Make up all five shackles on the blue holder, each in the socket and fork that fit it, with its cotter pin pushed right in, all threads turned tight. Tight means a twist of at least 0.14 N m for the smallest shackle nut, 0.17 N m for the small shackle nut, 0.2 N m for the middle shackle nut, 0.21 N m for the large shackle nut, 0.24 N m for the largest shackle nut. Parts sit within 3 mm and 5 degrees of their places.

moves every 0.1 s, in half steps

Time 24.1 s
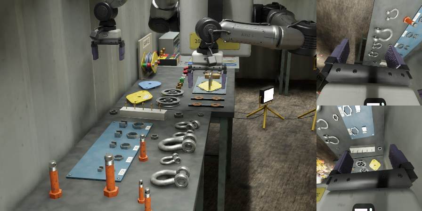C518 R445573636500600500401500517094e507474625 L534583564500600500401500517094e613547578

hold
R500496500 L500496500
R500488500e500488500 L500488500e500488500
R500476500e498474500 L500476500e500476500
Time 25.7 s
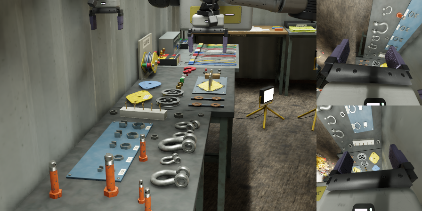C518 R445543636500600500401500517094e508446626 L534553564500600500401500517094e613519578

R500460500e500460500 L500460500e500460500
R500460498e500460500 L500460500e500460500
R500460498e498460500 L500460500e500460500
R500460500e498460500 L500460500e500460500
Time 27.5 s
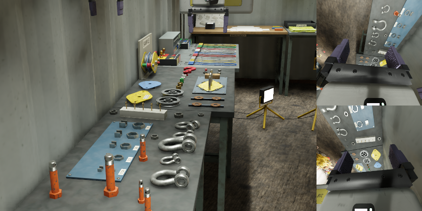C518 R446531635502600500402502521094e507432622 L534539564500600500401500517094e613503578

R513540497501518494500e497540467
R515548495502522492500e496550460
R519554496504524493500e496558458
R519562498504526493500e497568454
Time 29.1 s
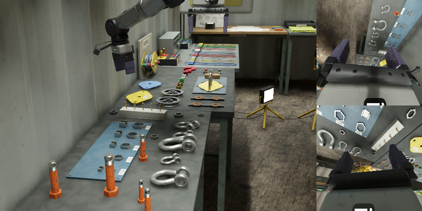C518 R460590650513599499455507589094e507509599 L534539564500600500401500517094e613503578

R508556559501526506500e511604525
R506550560501524506500e508598530
R504544560500522508500e512590533
R504536558500518508500e511578535
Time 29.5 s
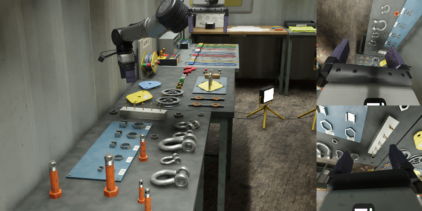C518 R461600662508600497470505595094e509530605 L534539564500600500401500517094e613503578

R505530554501516506500e511570535
R502524549501514506500e510562533
R502520541501510506500e510552531
R503514535499508506500e509542526
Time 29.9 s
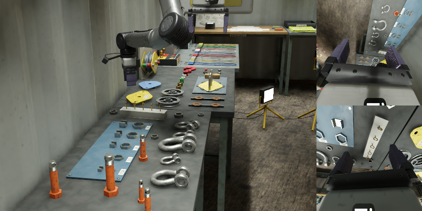C518 R462607674502600497481503598094e511544612 L534539564500600500401500517094e613503578

R502510529499506504500e505532524
R500506522500504502500e505524517
R500504512500502502500
R501502506
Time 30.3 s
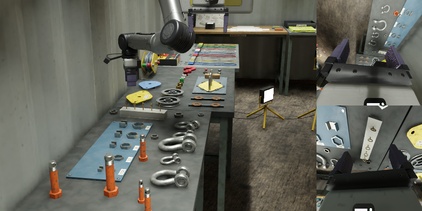C518 R462609678500600497484503599094e512549616 L534539564500600500401500517094e613503578

hold
hold
L515506505500498500465
L534516513
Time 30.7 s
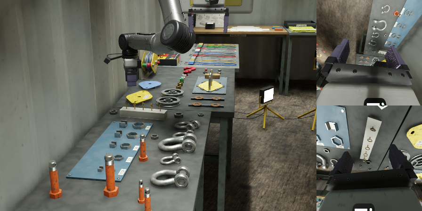C518 R462609679500600497484503599094e512549617 L534539564500600500401500517094e615503578

L565532523500496500500
L587544532500492500500
L606552540500490500500
L612554543500492500500
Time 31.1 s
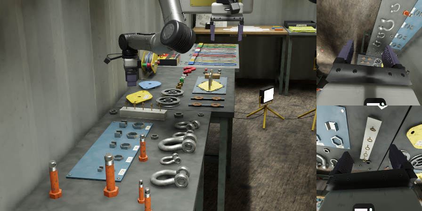C518 R462609679500600497484503599094e512549617 L552548571500600499401500511069e633509581

L614556544502492500500
L614556542502490498500e613520548
L614556542500490498500
L614554544500492500500
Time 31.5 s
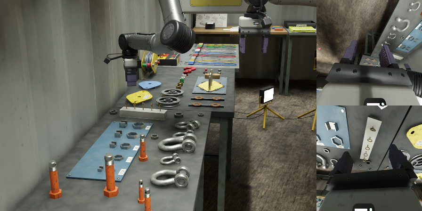C518 R462609679500600497484503599094e512549617 L573558579500600500400500506059e657514591

L614554544500492500500
L614556542500490500500
L614556542502490498500
L614556544502492498500
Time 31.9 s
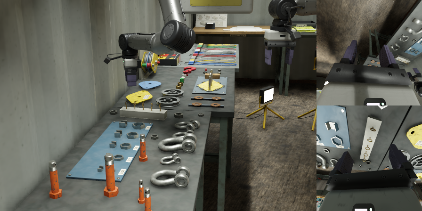C518 R462609679500600497484503599094e512549617 L600571589500600500400500498059e679516609

L614556544500492500500
L614556544500490500500
L614554542500490500500
L614554542500492500500
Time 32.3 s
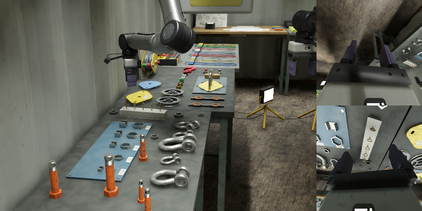C518 R462609679500600497484503599094e512549617 L624583598500600500400500492059e695512630

L614554542500492500500
L608552540500490500500
L597548536500492498500
L579538531500494498500
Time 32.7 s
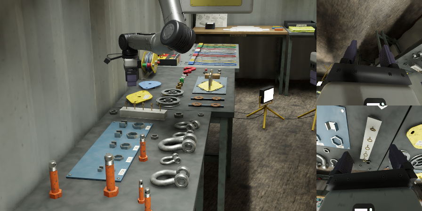C518 R463609679500600497484503599094e512549617 L647594607500600500401500486059e703504647

L555526521500496500500
L534516513
L515508505500498500500
hold
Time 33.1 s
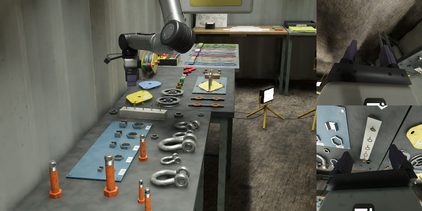C518 R462609679500600497484503599094e512549617 L655598610500600500401500483059e704501651

hold
hold
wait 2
B501500497
B503500490
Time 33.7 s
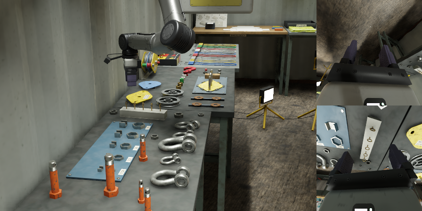C518 R462609679500600497485503599094e512549617 L655598609500600500401500484059e704501650

B506500483
B508500476
B510500469
B513500462
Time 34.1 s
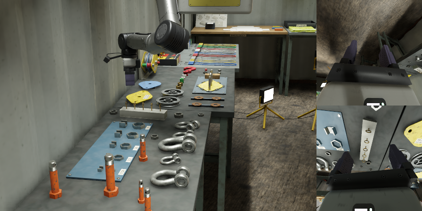C518 R461609682500600497491503600094e506549617 L649598600500600500401500490059e700501638

B516501455
B518502449
B520503444
B522504439
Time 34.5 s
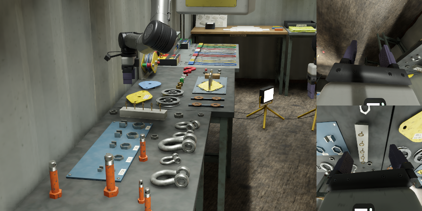C518 R460609690499600497508503600094e495549617 L631598577500600500400500507059e690501610

B525505434
B527507429
B529509425
B531511422
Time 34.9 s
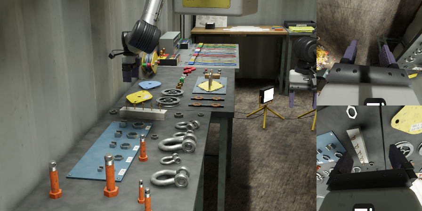C518 R462609697498600497529503596094e481549620 L606598552500600500404500528059e671501572

B532514419
B532517417
B531519415
B531521414
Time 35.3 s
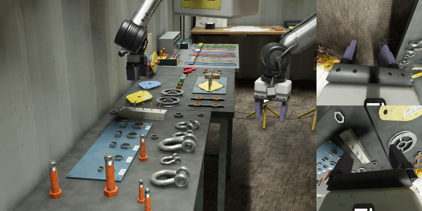C518 R469609704498600497551503586094e469549624 L573598527500600500414500551059e641501531

B530523413
B529525413
B527526414
B524527416
